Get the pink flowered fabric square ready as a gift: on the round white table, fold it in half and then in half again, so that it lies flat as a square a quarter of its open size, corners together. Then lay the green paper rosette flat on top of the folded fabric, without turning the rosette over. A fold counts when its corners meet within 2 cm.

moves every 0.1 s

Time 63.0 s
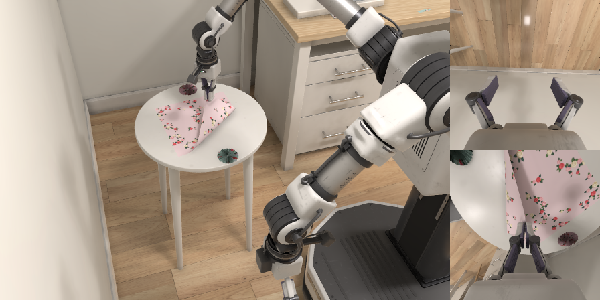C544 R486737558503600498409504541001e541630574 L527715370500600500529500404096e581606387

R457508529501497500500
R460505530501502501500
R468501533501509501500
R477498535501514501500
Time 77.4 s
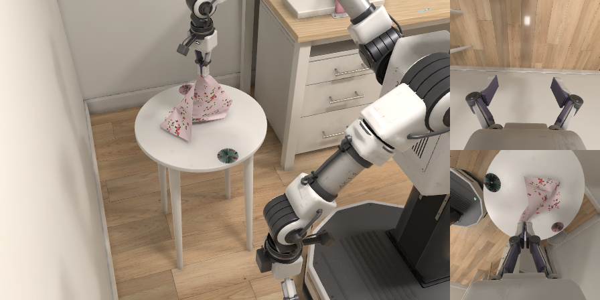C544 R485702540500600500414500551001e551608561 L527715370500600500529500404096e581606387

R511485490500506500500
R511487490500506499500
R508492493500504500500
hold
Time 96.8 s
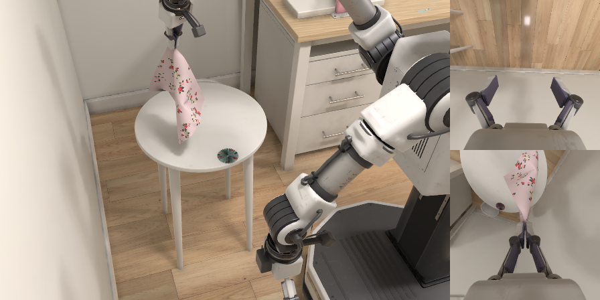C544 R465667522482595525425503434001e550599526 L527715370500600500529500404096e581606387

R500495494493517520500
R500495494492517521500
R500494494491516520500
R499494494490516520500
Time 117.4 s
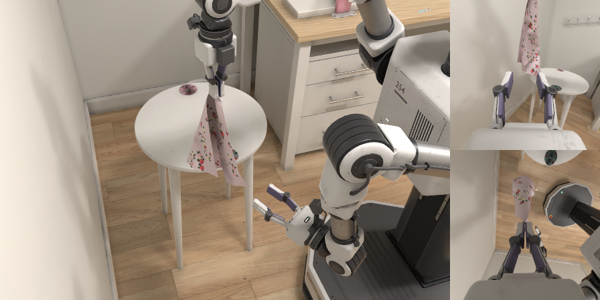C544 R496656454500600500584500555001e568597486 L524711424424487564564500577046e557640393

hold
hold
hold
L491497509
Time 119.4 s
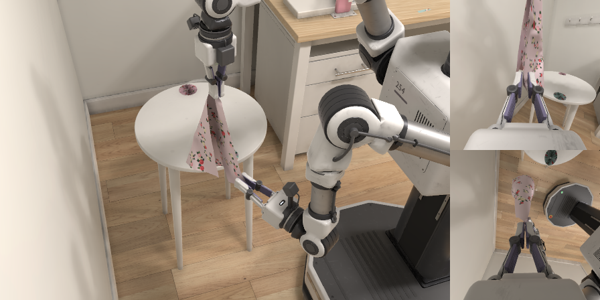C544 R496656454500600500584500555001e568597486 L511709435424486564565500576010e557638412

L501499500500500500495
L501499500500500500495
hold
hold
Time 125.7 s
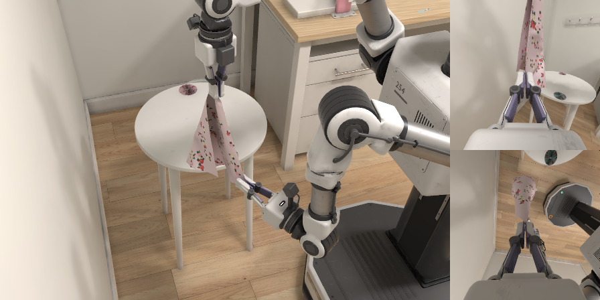C544 R496656454500600500584500555001e568597486 L511709434424486564565500576002e557639412

hold
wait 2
R501502501498500499500 L503499495498501498500
R500505501497501498500 L506498490496502495500
R500507500495501497500 L508497486494504493500
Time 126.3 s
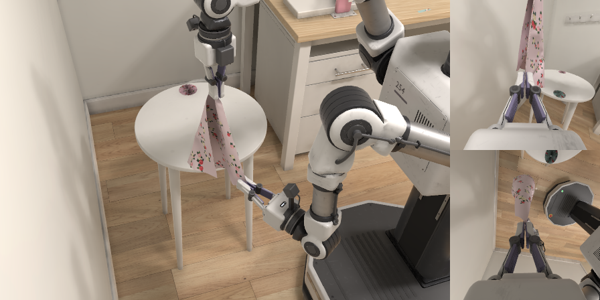C544 R495657454502600498584500554001e567597487 L512709433425490565565500576002e558636408

R500508500494501497500 L509496485492505492500
R500509501493501496500 L509496483491505491500
R500509501493501496500 L509494482491505491500
R499510501492501495500 L509492481490506490500
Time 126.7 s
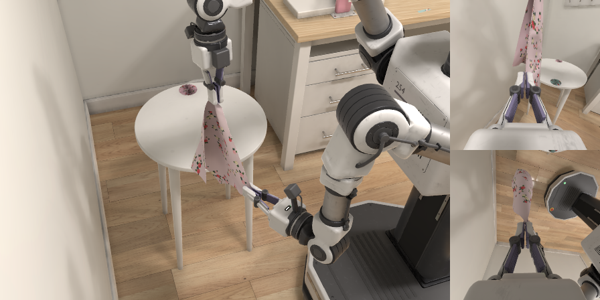C544 R495660454506599490585500553001e564597490 L515708427428504569569500572002e563626396

R499510501491501495500 L509491480489507489500
R499512502490502494500 L508489480488507489500
R500512502490502494500 L507487480487506489500
R499512502490502494500 L507485481486506489500
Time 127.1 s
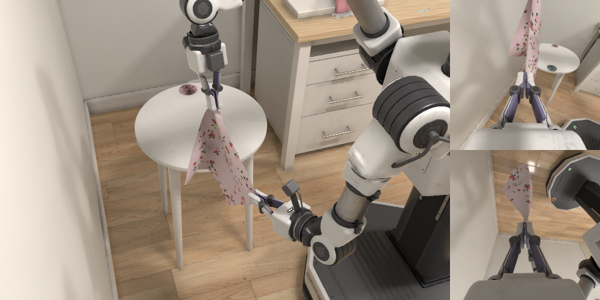C544 R494665455513597478586500551001e560598495 L518704419436524573576500566002e575614385

R500512502489501494500 L507482481486506488500
R500512502488501494500 L505480482486506489500
R500512502488502494500 L504479483485506489500
R500512502488502493500 L503478485484506489500
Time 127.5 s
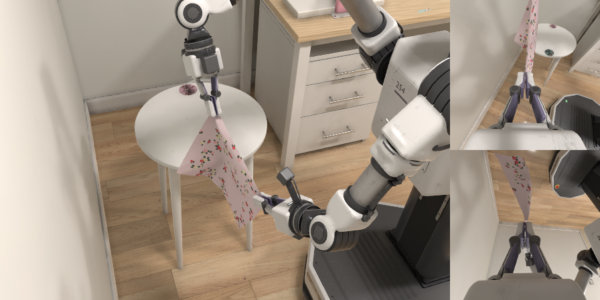C544 R494670455521590461587500549001e555600501 L520697410449549571581500558002e588602382

R500512502487502493500 L502476487484506489500
R500512502487502493500 L501475490485506490500
R500511502487502493500 L500474492485505491500
R501511502487502493500 L499475494485505491500
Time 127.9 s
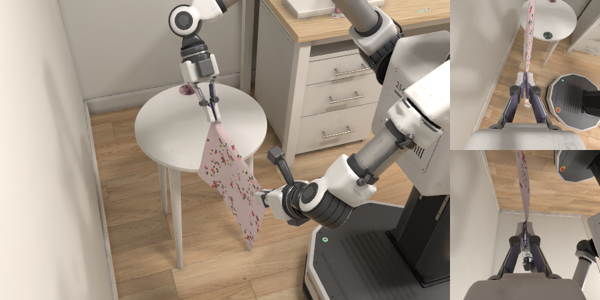C544 R493675456529579446588500547001e548603507 L520687405462569562585500552002e596594388

R501510502487502494500 L499475496486504491500
R500510502487502494500 L498476498486504492500
R500508502488501494500 L498477500487504493500
R501508501489501494500 L497478501488504493500
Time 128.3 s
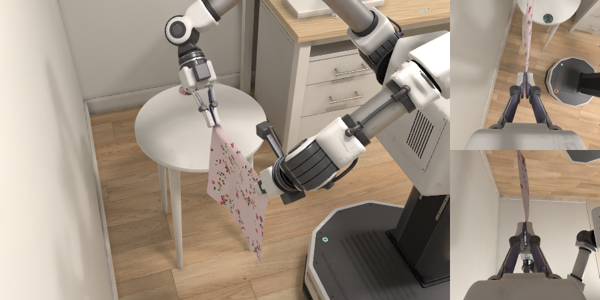C544 R493679456533566432590500544001e543607512 L519678404474583549588500547002e598591398

R501507501489501495500 L497479502489503494500
R501507501490501495500 L497481503490502495500
R501506501491501496500 L497483504491502496500
R501505501492501496500 L497485505492502496500
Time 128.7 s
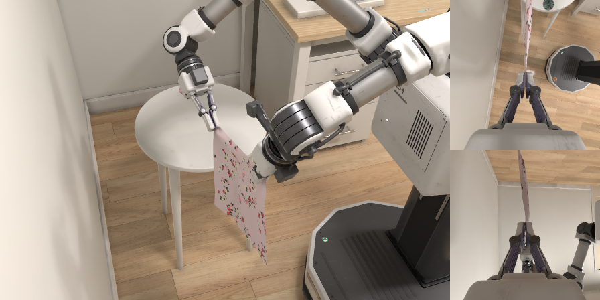C544 R493682457536555424590500543001e538611516 L518671405481591538590500544002e598591406

R501504500493501497500 L498487504493502496500
R501502500496501498500 L499492503
L500496501498501499500
hold
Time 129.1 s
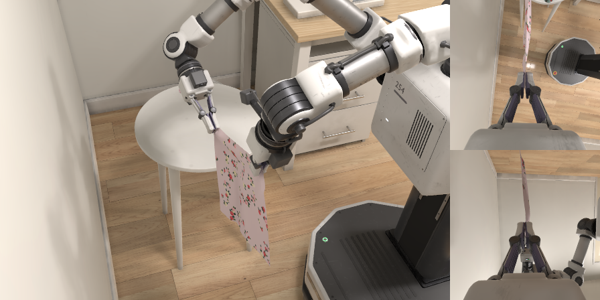C544 R493684457537547420591500542001e536613517 L517667407486594531590500543002e597592410

hold
hold
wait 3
R502500499
hold
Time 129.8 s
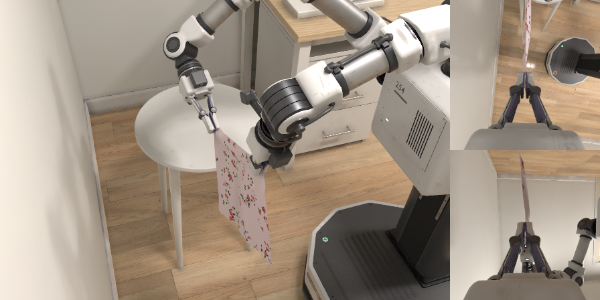C544 R493684457537547420591500542001e536613517 L517667407486594531591500542002e597592410

R501499499
hold
hold
hold
hold
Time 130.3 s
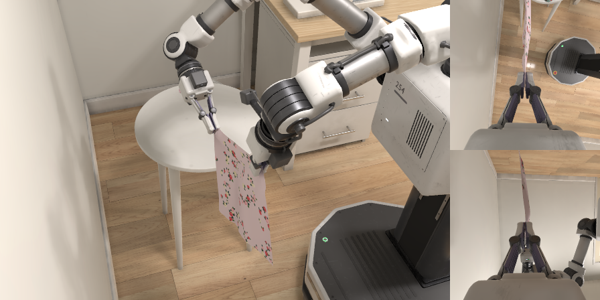C544 R493684456537547420591500542001e536613517 L517667407486594531591500542002e597592410

hold
hold
hold
R501495500e497499499 L502495500e498497498
R501489500e497493499 L502489500e498491498
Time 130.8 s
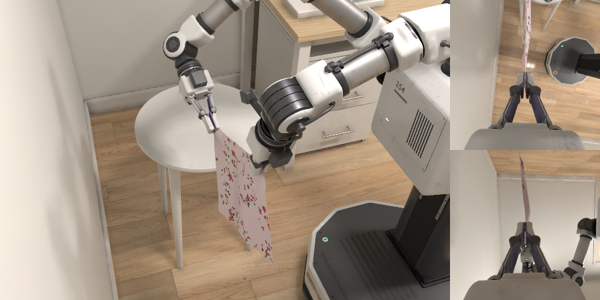C544 R493683456537547420591500542001e536613517 L517666407486594531591500542002e597591410

R502482500e497486499 L501482499e497484498
R502476500e498481499 L501476499e497480498
R502471500e499478499 L501471500e498478498
R501470500e499478499 L502471500e499478499
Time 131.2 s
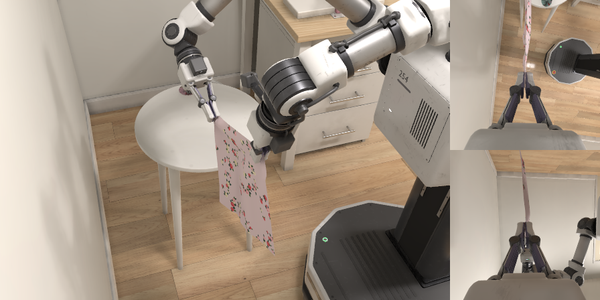C544 R493673457537547420591500542001e537604517 L517656407486594531591500542002e598583410

R501475500e498481499 L502476500e498479499
R501478499e497482498 L501478499e497480498
R501479499e497482498 L500479500e496480498
R501477499e497481499 L501477500e497479498
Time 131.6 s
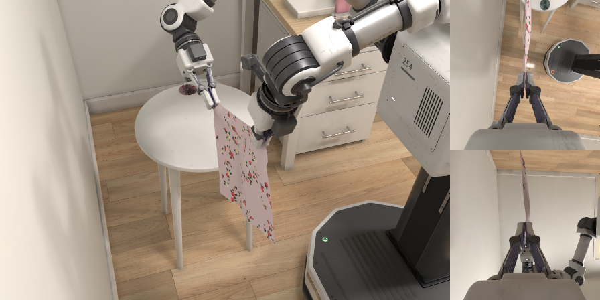C544 R493664456537547420591500542001e537595517 L516647407486594531591500542002e598574410

R502477500e497481499 L502477500e497479499
R502477500e497481499 L502477500e497479498
R502477500e497481499 L501477499e497479498
R501477500e497481499 L501478499e497479498
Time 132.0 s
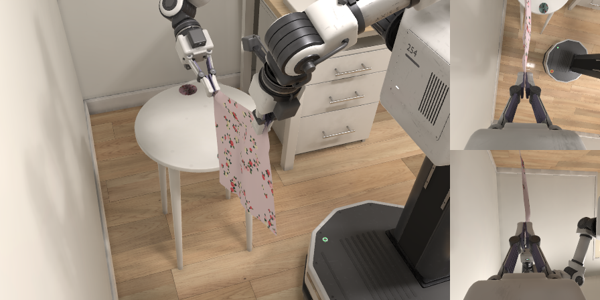C544 R493655457537547420591500542001e537586517 L517638407486594531591500542002e598565410

R501476500e497481499 L501477500e497479498
R501477500e497481499 L502477500e497479499
R502480500e496482498 L502480500e496480499
R502487500e495487498 L502487500e495483498
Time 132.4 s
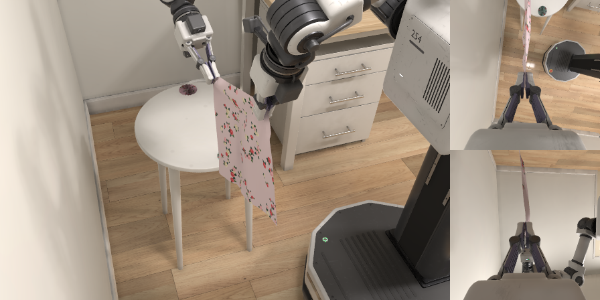C544 R493647457537547420591500542001e537578517 L517630407486594531591500542002e598556410

L501494500
hold
R501499499
hold
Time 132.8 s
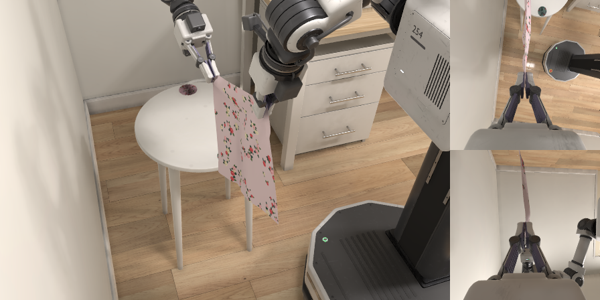C544 R493647456537547420591500542001e536576517 L516629407486594531591500542002e597554410

hold
R502498500
hold
hold
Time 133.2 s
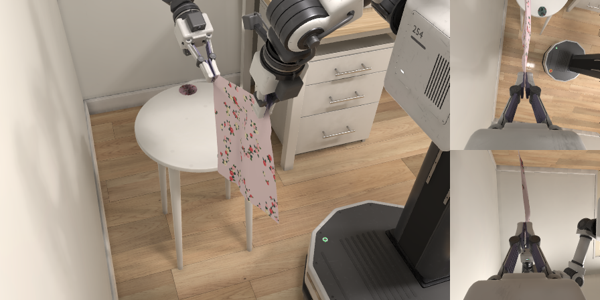C544 R493646457537547420591500542001e536575517 L517629407486594531591500542002e597554410

hold
R498502503 L498505501502500501500
R495506507501500501500 L495512504503500502500
R492509510502501502500 L491518506505501503500
R491510511503501502500 L489521508505501503500
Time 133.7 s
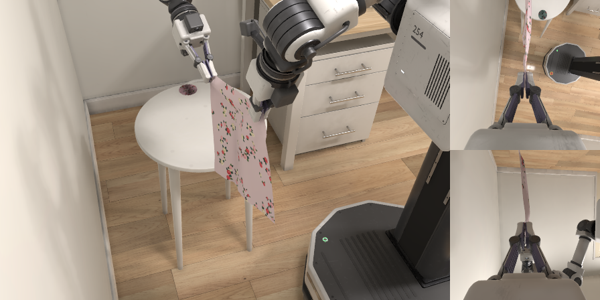C544 R491649459536548420591501542001e535577519 L514633408484593534591500542002e595556410

R490511514504502502500 L488524509506501503500
R489513516504502502500 L487526511507501503500
R487513518504502503500 L485528513508502504500
R486514519504501503500 L484530515509502504500
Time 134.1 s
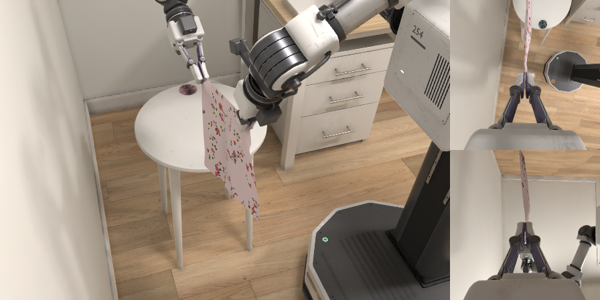C544 R486654465533553422592501539001e532580523 L509644413482589543592500540002e588561409

R486514521505502503500 L482532517510501505500
R485514523506502503500 L481533519510501505500
R484513525506502503500 L480534521510502505500
R484513526506502503500 L479534523511502505500
